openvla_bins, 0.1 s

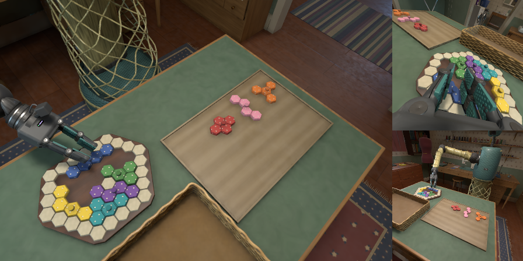R -287 53 648, 78 52 34, -32 80 -50, 24. Camera 676, 7 -52 -85

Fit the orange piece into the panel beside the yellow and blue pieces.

140 120 127 127 129 130 85
